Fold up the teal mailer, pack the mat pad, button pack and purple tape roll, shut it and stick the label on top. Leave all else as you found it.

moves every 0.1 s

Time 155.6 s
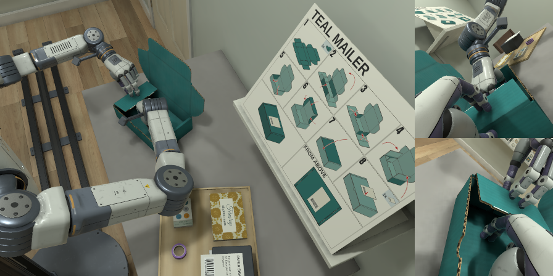C556 R447768449500600501457499590071t515503624i524587625m506591625r490540566l478539559e479701351 L431751472537585463440552560033t515474624i523433625m506421630r490460566l479461559e332719465

R506502495t500507500i500495500m500489500 Lm500511496
R507502494t499505500i500497500m500495500 Lm500511495
R508502494t499504500m500497500 Lm500508496
R508502494t499506500i500496500m500496500 L501502501m500506497
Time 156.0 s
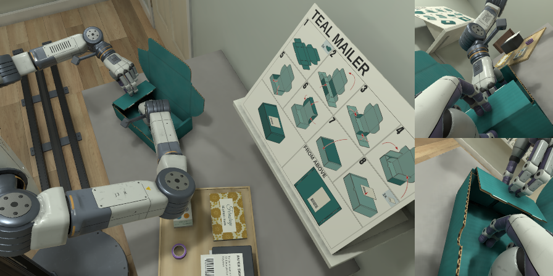C556 R449767447500600501457499590054t516512624i524581625m506582625r490540566l478539559e480701348 L431750472537585464440552560028t515475624i523432625m506432625r490460566l479461559e332719465

R507502494t500520497i499489499m500489498r500500498l501500498 Lt501498500i500499501m500502499
R508502494t498499500i500501500m499500500r500500501l501500500 Lt501493499i500501500m500502500r500500499l500500499
R508502494t498494500i500504500m500503500r500500501 Lt501492498i500502499r500500498l500500498
R507501494t498487501 Lt500492498i500503499m500503500r500500497l501500497
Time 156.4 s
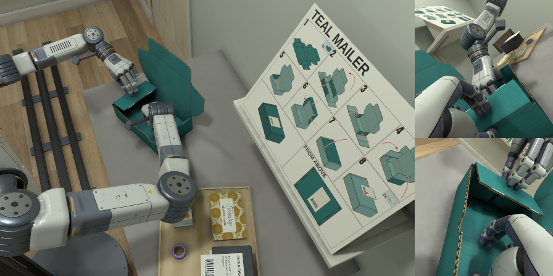C556 R452767445500600501457499590044t515519624i524578625m506578625r490540566l479539559e481701346 L431750472537585464439552560024t515472624i523433625m506433624r490460565l478461558e332719465

R507501493t499490500 Li500502500r500500497
R507501493t499493500 Lt500497500m500502500r500500497l501499498
R507501494t500495500 Lt500499500l500499498
R506501496t500498500 Lt500500501r500499498
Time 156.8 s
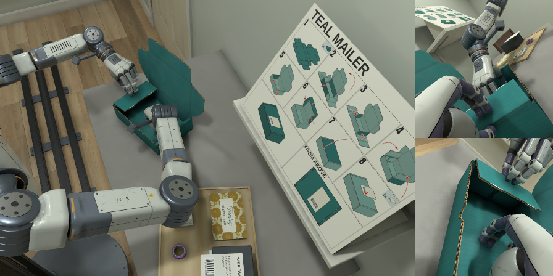C556 R455767442500600501457499590055t514510624i524580625m506580625r490540566l479539559e482701343 L431750472537585464440552560019t515469624i523435625m506435625r490460561l479460555e332719465

R496504505 L501503499r500499499
R481508520t500500501 L501506499t500501500r500499501l500500501
R467511533t500504500e481506536 L502510498
R461515538t502508501e475508541 L502513499i500499500r500500502l500501502
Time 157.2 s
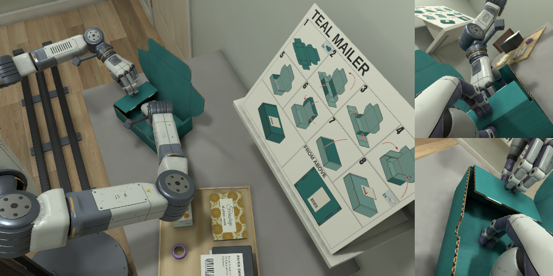C556 R449768449500600501458499591062t512502624i523577625m506579625r490540566l479539559e479701350 L431751471537585464440552560020t515470624i523435625m506435624r490459561l478460556e333719465

R468517531t503513501m500501501e477509532 L502512500r500500502
R477517518t504517501i501510502m500506502 Lm500499501l501501502
Rt506522501i502513502m501509502 L507509496t501486499i500501500m500500501
R490517506t508525500i502516502m501512502 Lt502478498i500503500m500501501l501500500
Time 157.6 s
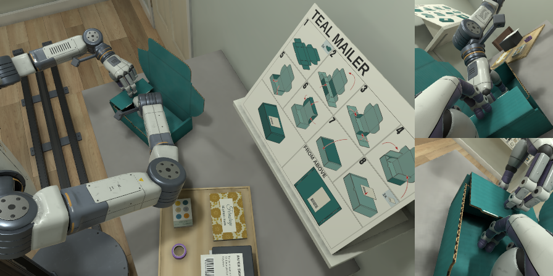C556 R443768455500600501459499591058t510498624i522570624m506572624r490540566l479539559e475702357 L430752472537586465439551561036t514487625i523434625m506438623r490459563l479461558e333719465

Rt508528499i502518502m501513502 Lr500500499l500499499
R490516505t509530499i502520502m501515502 Lt502477497
R492513504t509531498i503521502m501516502 L505507498t502476497r500500498l500499498
R494510502t509529497i503522501m501516501 L503505500t502474496i500502499m500501500r499500497
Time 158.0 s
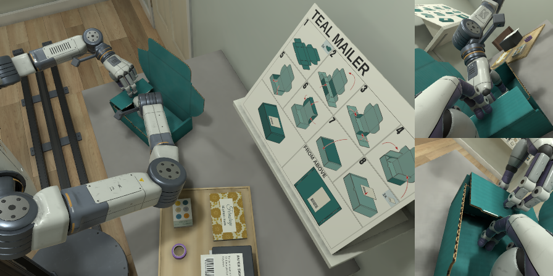C556 R443768455500600501459499591051t513510624i523575625m506577625r490540566l479539559e475702357 L430752472537586465439551561035t514487626i523436625m506437623r490459562l479460556e332719465

R496507501t508525497i502520500m501515501 L502503501t502473496i500503499m500502500l500500498
R499503498t503510498i502518499 L501501501t502475496r500500497l500500498
R505501492t497488502i502517499 Lt502479496i500503499m500504500l500499498
R511499487t495482503i501506499 Lt501482497i500501500m499504500r500499498l500499498
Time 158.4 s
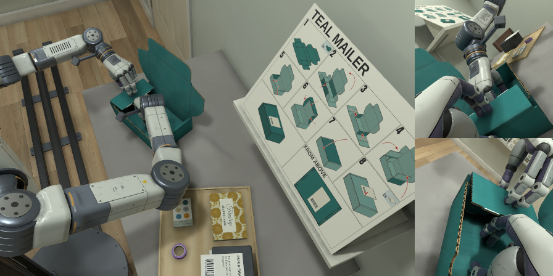C556 R444768453499600502458498591045t520530622i525594625m506586625r490540566l479539559e477702354 L430752473537585464439552560031t515481626i524436625m507433625r490459559l478459554e332719465

R519499481t495484502i500499500m501505501 Lt501486498m499504500
R523499477t497491501i498489501m500499501 Lt500491498i500499500m500503499r500499501l501501501
R524501476i498486501m500493500 Lt500497499r500500502l501501502
R521502479i499489500m499491499e510496479 Lr500501503l501501503
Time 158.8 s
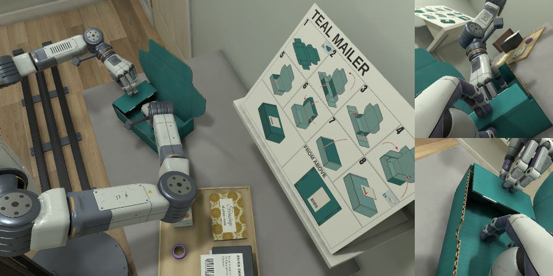C556 R453767444500600501457499590059t515513624i524586626m507589626r490540566l479539559e481701345 L430752472537585464440552560022t515471624i524435625m506434625r490458559l479460554e332719465

R513506487m499492499e506498488 L501503499t500499500m500501500r500501503
R505510495m499494499 L502505498i500499500r500501503l500500502
R501513499 L503507497l500500502
R501517499m500499500 L504508497r500500502
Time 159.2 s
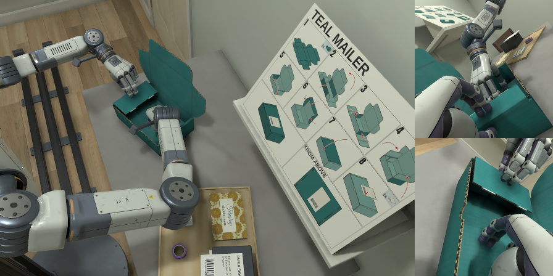C556 R456768442500600501457499590053t515513624i524580625m506580625r490540566l479539559e483700342 L431753472537585464440552560022t515471624i524435625m506434625r490460563l479460557e333720464

R501518498t500501500
hold
Lr500500501l500501501
hold
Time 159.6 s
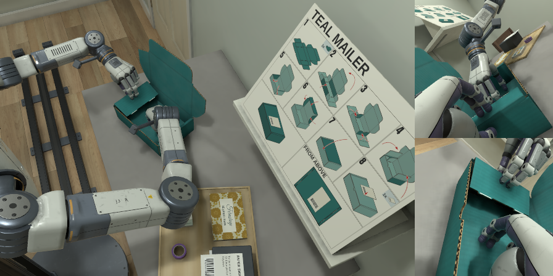C556 R456768442500600501457499590053t515512624i524580625m506580625r490540566l479539559e483701343 L431753471537585464440552560022t515471624i524434625m506433626r490459564l479460558e333720464

Rt500502501i499500501m500501501
Rt500503501 L502504501
L503507501
Ri499501500m501502500 L504512500
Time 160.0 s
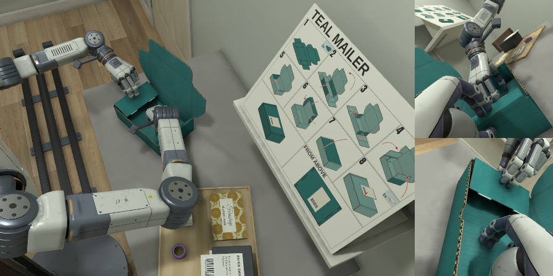C556 R456767442500600501457499590053t515512624i524580626m506580625r490540566l479539559e483701343 L431754471537585464440552560022t515471624i524434625m507433626r490460565l478461558e333721464

L505517499500499501500
L505519498
Rt501503501 L504516499
hold
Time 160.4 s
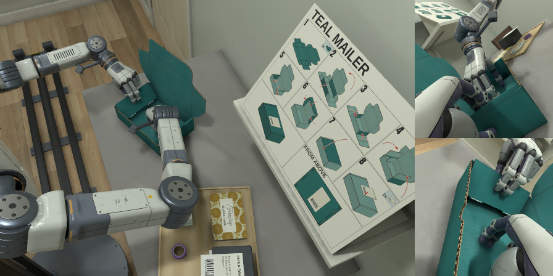C556 R456767442500600501457499590053t515513624i524580625m507581625r490540566l479539559e483700343 L432759470538586464439552560023t515472624i524433625m507433625r490460565l478461558e335722462

L503507501t500499500
Rt501503500m500501501
Lt501491498i499504499m500505498
Rm500500501 Lt501486497i499506499m499507498r500500498l500499499
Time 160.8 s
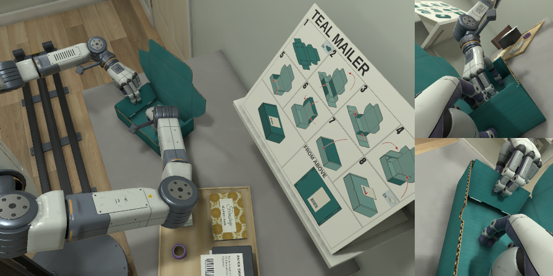C556 R456767442500600501457500590053t515513625i524580625m507581625r490540566l479539559e483700343 L432759470537586465439552560023t515471624i524434625m507434625r490460565l478461558e335722462

Rt501504500 L503507501t502485496i499507499m499507498l501499498
Rm499500501 L504512500499500500500t502486496r500500497
R502518498t502504500 L505516500t502486496i499506499m500507498r500499498l500500498
Rt502505500i500501500 L505519499500500502500i499507498m500508497r500499498
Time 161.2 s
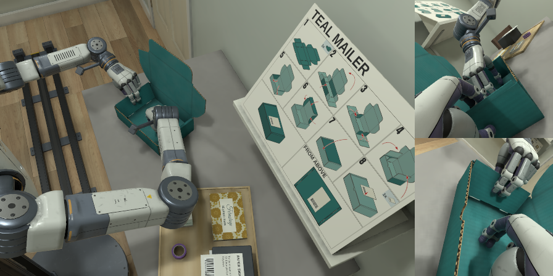C556 R455767442501600501457499590053t514512624i523580625m506581625r490540566l479539559e483700343 L432760470538585464439552560017t515467623i523435625m506435625r490459562l479460556e335723462

L505521499502500504500t501486496
L505523499504500507500t501485495i499508498l500499499e502498501
L504525499505500509500
Rt503504501m500499500 L504526499506500511500t501484495i499508498m499509497r500501499
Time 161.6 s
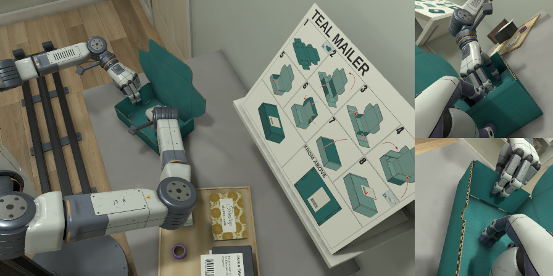C556 R455767441501600502457499590053t514513624i523581625m506581626r490540566l479539559e483700343 L432761470535589471437545563013t516465622i523437625m506437624r490457560l478460555e335721464

L504527499506500511500t501483495i499508498r500501499l501500499
Rt504504501 L504528499505500512500t501483494m500507497
Ri500499500 L504528499504499512500t501483494i499505498r500501499
L503528500504499512500m500505498l500500499
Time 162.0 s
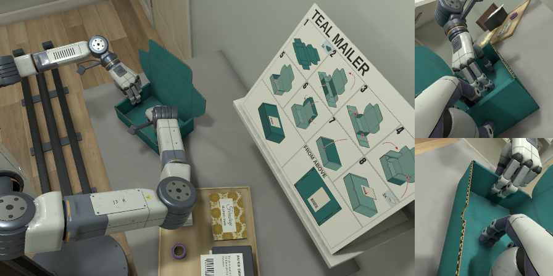C556 R455767441501600501457500590052t514514624i523581625m506581626r490540566l479539559e483700343 L432762471525595482433531568005t516462621i523442624m506442623r490456561l479459554e334718466

Rm500498500 L503527500502499510500t501484494i499505498
Rt505503500i501499500 L503527500500500508500t501483493m499506497
Lt501483493i499506498m499507497r500501499
Lt502482492i499507497m499507496
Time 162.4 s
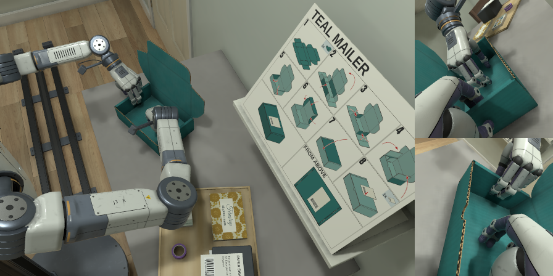C556 R456767441501600501457499590052t514514624i524580625m506581625r490540566l479539559e483700343 L432762471520597487432524569004t517461621i522441624m506441623r489456559l478459553e335717467

Rm500498500 Lt502481492m500508496l500499499
L502524500t501485494i500506498m500506497
Rt505503501 L502514500t500495498i500502499m500502499r500501500l501500500
L501503501t500501500i500499500m500499500r500500501l500501501
Rt505503501 L502501501t500503500i499497500m500497500
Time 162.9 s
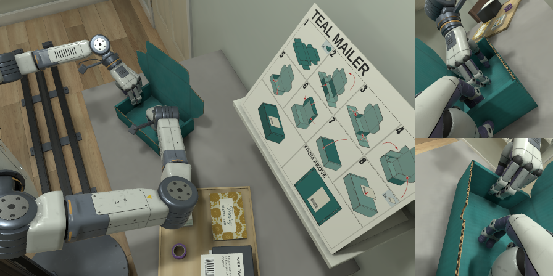C556 R456767442501600501457500590052t516513624i525580625m506579625r490540566l479539559e483700343 L432762471518597486431523569006t516462621i523441624m506441623r489456559l479459553e335717467

Ri499500500 Lt500503500i500497500m500497500
Li500498500
Rt503504500 L502501501t500506501i500495501m500494501r500501501
Rt502504500m500501500 L502495501501500503500t500510502i501493501m500492501r500501502l501501502
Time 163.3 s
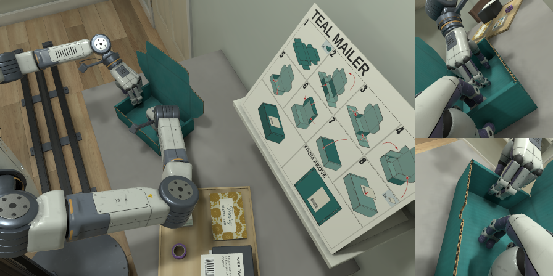C556 R456767442501600500457500590052t516513625i524580625m506579625r490540566l479539559e483700343 L432762471517597485430523568014t516466621i522437624m506437623r489456560l478460553e335717467

L502488501503500505500t499511502i501492501m500492501r500503505l501502503
Ri499501500 L502482501506500506500t499513502i501490501m500490501r500501503l501502503
L502480501507500507500t499508502i500493501m500494501l501501502
Rt501504500m500501500 L503475501508500508500t500512501i500489500m500489500r500501501l500500502
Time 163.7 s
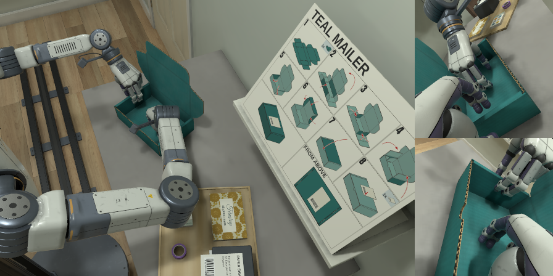C556 R456768442500600500457500590052t516513624i524580625m506579625r490540566l479539559e483700343 L432755470509599492429512569040t515480624i523426625m506425625r490458563l479462557e336712470

L502473502507499509500t500505500i500496500m500496500r500501501
Rm501502500 L498480506500494507500t500503500
L494491510491489503500r500501501l501499501
Rt500504501m500501501 L491498513486486501500e485499501
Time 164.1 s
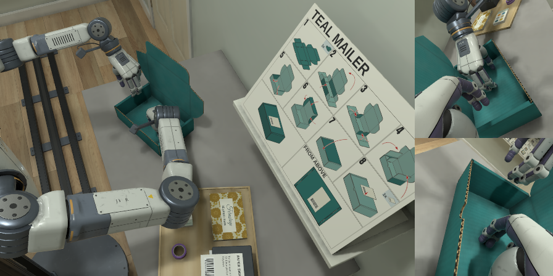C556 R456768442500600501457500590052t516514624i524581625m507580625r490540566l479539559e483700343 L430746472501600493423505564049t515485624i523421625m506421625r490459565l479462558e336708473

Rm500501501 L490499514485486500500l500499501
L491499513485486500500r500500501l500500501
Ri500500501 L491500512485486500500
L492500513485486500500
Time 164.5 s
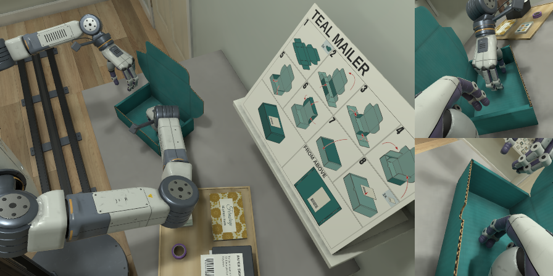C556 R456767442501600500457500590052t516513625i523580625m507580625r490540566l479539559e483700343 L425744476505596473412517545049t515485624i523422625m506421625r490459566l479461560e329709472

L491500513486486500500
Rt500504500 L490499513486485500500
Rt499504500i500501500m499501500 L490500513485485500500
L490500512485486500500
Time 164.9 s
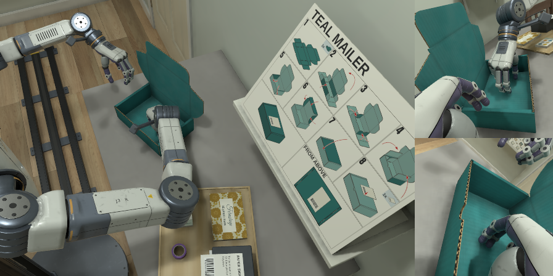C556 R456767442500600501457499590052t516513625i523580626m507580625r490540566l479539559e483700343 L421743479512589456405524522049t515485624i523422625m506421625r490459566l479461560e322710471

L491500512486486500500
L490500512486486500500
Rt499504500 L490500512485486500500
L490500512485486500500
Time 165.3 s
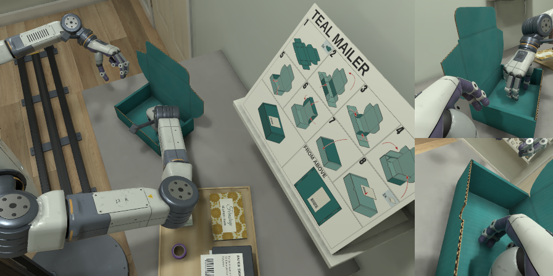C556 R456767442500600501457500591052t516513625i523580626m506581625r490540566l479539559e483700343 L417742483523578442404526497049t515485624i523422625m506421625r490459566l479461560e315711468

Ri501501500 L491500512486486500500
L493500512486486500500
Rt498504500 L495500513486486501500
L501500516486486501500e493500498
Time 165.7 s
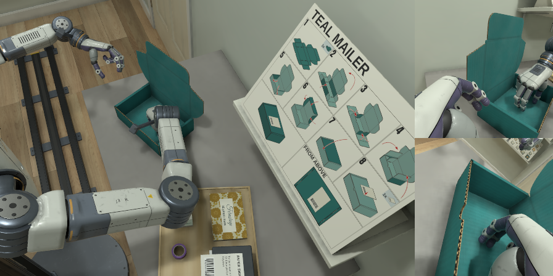C556 R456767442500600501458500591053t516513624i523580625m506581625r490540566l479539559e483700343 L413740487536566434407523473049t515485624i523422625m506421625r490459566l479461560e309712466

Rm501500501 L508500519486486500500e501501500
Rt498505500 L517500523486486500500
L524500525486486500500
L532501527486487500500
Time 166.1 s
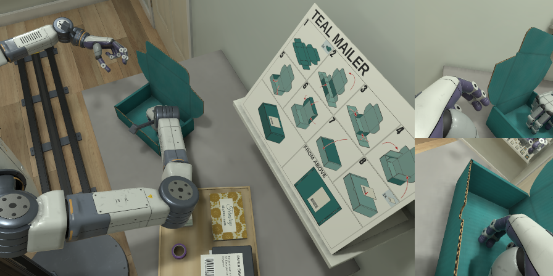C556 R456767442500600501458499591053t516513624i524580625m506581625r490540566l479539559e483700343 L419739495549552430414516451049t515485624i523422625m506421625r490459566l479461560e312713466

Rt497505500 L538501531486487500500
Ri500502500 L543500533487486500500
L544500532488486500500
L541501522490489501500
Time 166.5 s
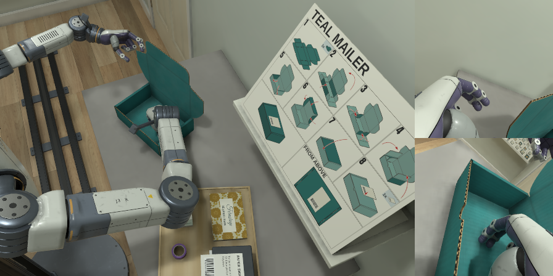C556 R456767442500600501458499591053t516513624i524580625m506581625r490540566l479539559e483700343 L435737507562538432425506434049t515485624i523422625m506421625r490459566l479461560e329715468

Rt496505500m500499500 L537501512492492501500e528497503
L531502497496495500500e516499500
Rt496506500 L525502488e507503498
L515503489
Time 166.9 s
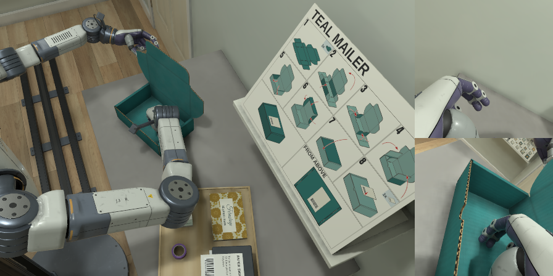C556 R456767442500600501458500591053t516513624i524581625m506581625r490540566l479539559e483700343 L448737507567534434430501429049t515485624i523422625m506421625r490459566l479461560e337715468

hold
Ri501500500
Rt496506500
L502502502
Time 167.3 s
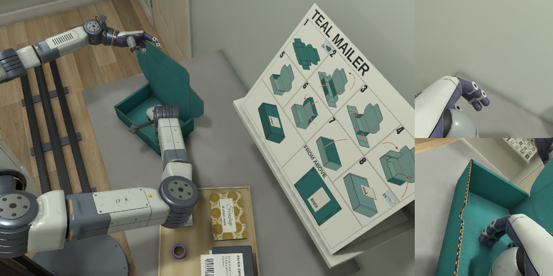C556 R456767442500600501458500591053t515513624i524581625m506581625r490540566l479539559e483700343 L449737505568534435430501428049t515485624i523422625m506421625r490459566l479461560e337715468

L499502499
L494502493
L489502489
L487502488
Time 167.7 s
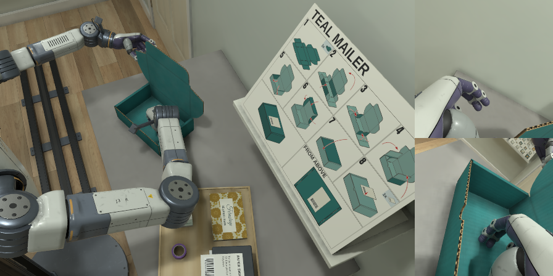C556 R456767442500600501458500591053t515513624i524581625m506581625r490540566l479539559e483700343 L445736502568534435430501428049t515485624i523422625m506421625r490459566l479461560e332716467

L488502486
Rt495507500 L490503483
L493502481
Rm501499501 L498502479
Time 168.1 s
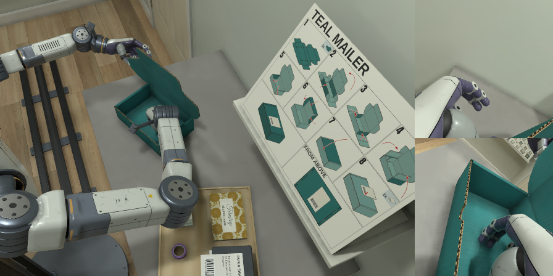C556 R456767442500600500458500591053t515513625i524581625m506580625r490540566l479539559e483700343 L441736494568534435430501428046t514482624i523422625m506421625r490459566l479461560e323717466

L504502478
L510502479t501504500
Ri499500500 L514502482t501503500i500501500m500501500
Rm500500501 L515502484t502505501
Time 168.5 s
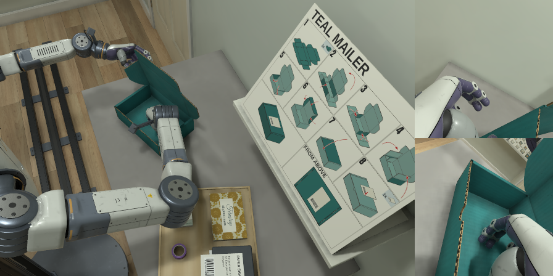C556 R456767442501600500458500591053t515512625i524580625m506579625r490540566l479539559e483700343 L443736487568534435430501428045t513481623i523422625m506421625r490459566l479461560e320717465

Rt495508499 L515502487t502499501i500501500
Rt496509499m500501501 L513502491t502488499i500506499m500505499r500500498l500500498
L511502494t503478495i499511498m500510498r500500497l501500497e504497503
L509502496t504467489i499518496m500517495e503497503
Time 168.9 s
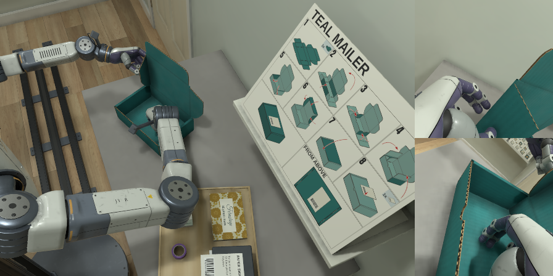C556 R456767442501600501458499591053t515513624i523581625m506580625r490540566l479539559e483700343 L447736483567534434430501429022t516467621i523431624m506429623r490459564l479461557e322717466

L509503498t503477492i499513498m500513497r500500497l501499497
L509503498t502487496r500500497
Ri501499501 L509503498i499508499m500506500l500500498
Rm501501501 L509503497t501491497i499509498m500506499r500500497l500500498
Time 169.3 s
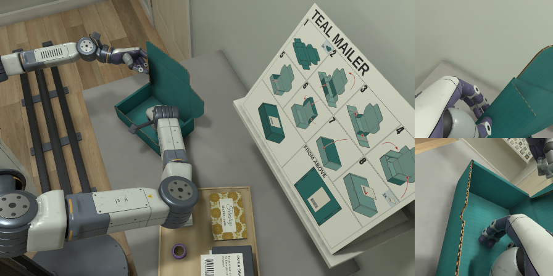C556 R456767442500600501458499591053t515512624i523580626m506580625r490540566l479539559e483700343 L448736483568534435431501428003t516456619i522438623m506438622r490460561l479460555e323717466

Rt496509500 L510503497t502488496i499510498m500508499l500499498
L511503496t502486494i499510497m499508498r500499498
Rt496510500i501500500 L510503495t502484493i499511497m499509497r500499498l500499499
Rt496510499 L509504495499501501500t503482492i499511497m499510497l500499499
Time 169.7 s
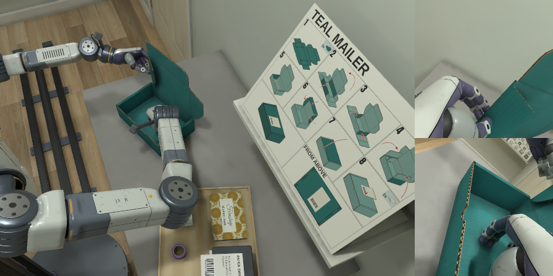C556 R456767442500600501458499591053t515512625i523580626m507580626r490540566l479539559e483700343 L450736482568534435431501428000t515455619i522441623m506440622r490459558l478459553e324717466

Li499511497r500499499
Rt497511499i501500499m500502500 L507504495t503480490i499512496m500510496r500499499
L507504494t503478489i499512496m500511496
L507504494t503477488i499512496m500512496r500499499l500500499
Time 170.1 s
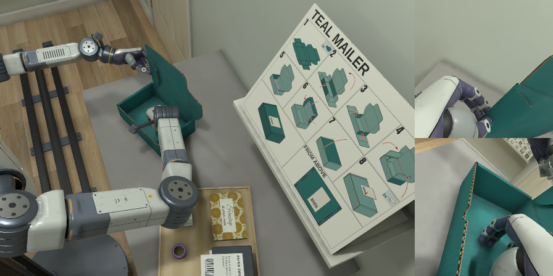C556 R456768442501600500458500591053t514513624i524580625m506580625r490540566l479539559e483700343 L450736482568534435431501428000t516455620i523442624m506441623r490458557l478459552e324717466

Lt504476486i498513495m499513495
Lt504475486i498514495m499514494
Ri500501501m501502501
Rt499511499
hold
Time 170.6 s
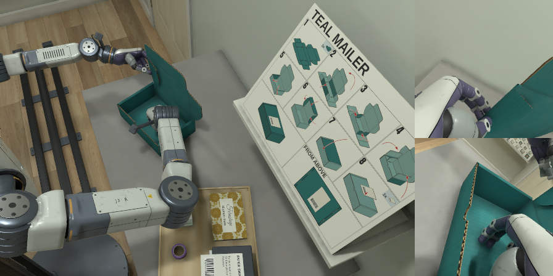C556 R456768442501600501458500591053t513513624i524580625m506580625r490540566l479539559e483700343 L450736482568534435431501428000t516454620i523442624m506441623r490457557l478459551e324717466

hold
Rt500512500 L503502501500500500500
Ri500501500
hold
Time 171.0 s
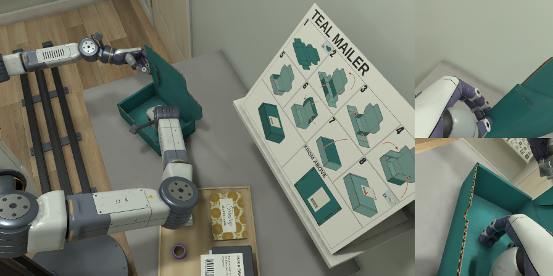C556 R456767441500600501458500591052t514514624i524580625m507581625r490540566l479539559e483700343 L450736482569534436431501427000t516455620i523443624m506441623r490457557l478459551e324717466

Rt501511499 Lt504474485r500500499
L502502502500500500500
Ri499501500
Rm500500501
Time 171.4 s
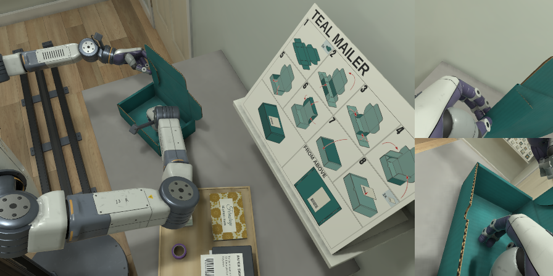C556 R456767442501600501458500591053t514513624i523581625m507581625r490540566l479539559e483700343 L450736482569534436431502427000t516455620i523442624m506441623r490457556l478459551e324717466

Rt501511500
Rt502511500
hold
Ri500500501
Rm500500501
R499517498 Lt503479489i498511496m499511495
R499509498t503511499 Lt501491496i499504498m500504498
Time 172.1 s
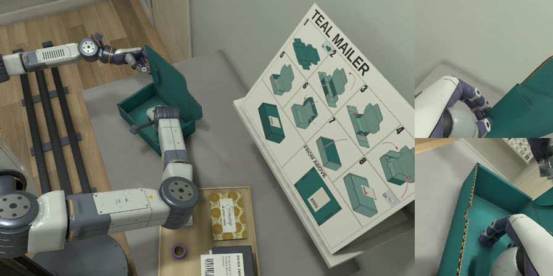C556 R456767441500600501457499590052t514514625i523581626m506581626r490540566l479539559e483700343 L450736482569534436431502427000t516455621i523442624m506441623r490457556l478459551e324717466

R499498499m500499500 L501502502t500501500i500499500m500499500
R499483500i501499499 Lt500503500i500497500m500497500
R499467500t500497500 Lt499500500i501500500m500499500
R499457500t499491501 L498502496t499501500i500499500m500499500
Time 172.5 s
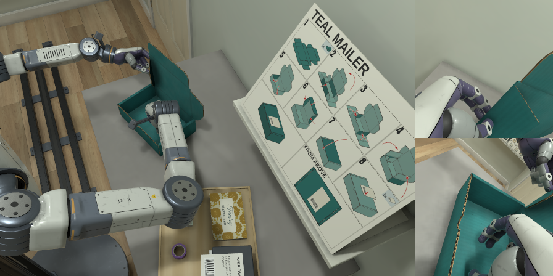C556 R456759441500600501457499590044t516521624i524580625m507580626r490540566l479539559e485698341 L450736483569534436431502427005t516458621i523438625m507438624r490457556l478459551e324717466

R500456499500500501500t499492501i500499500m500499500 L497502494499501501500t499508501i500496500m500495500r500500501l500500501
R510466488501504506500e511484482 L495501496t499522502i500484500m500484500r500500503l500500503
R521477475502509512500 L492500499499501500500t499519502i500491500m500491501r500501503l500501503
R528486466502513515500i500499500 L491498500t500519502i500488500m500488501r500502506l501502505
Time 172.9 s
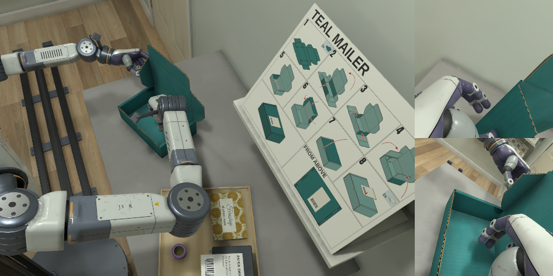C556 R461746435490599503465493594049t515515625i524579625m507579626r490540566l479539559e489692334 L448736481568533434430500428036t515477623i523427625m507426625r490458559l478459554e322717466

R529486464502513516500 L490497501t500508501i500497500m500498501r500502505l501501503
R528486465502513516500 L485495509t500509500i500493500m500494500r500500504l500500503
R527487466502513516500 L480494517t500503500i500497500m500498500r500500502l500500502
R527488467503513516500 L477492523t500508500i500492500m500492500r500500502
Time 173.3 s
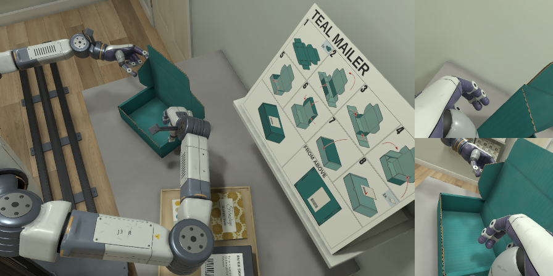C556 R471740421469595510486485598049t515515625i524579625m507579626r490540566l479539559e491692313 L441734486568534434430500428051t515486624i523420625m507420625r490459564l478460558e317715466

R527488468503512515500e497497459 L476492520500501500500t500504500i500496500m500496500
R528489472502512515500e496496466 L471495502505504501500t500515500i500486500m500486500r500500502l501500501
R527490479502512516500e495499474 L466500478510508502500t501523499i500478499m500477500
R526493486502513516500 L462503465513511503500
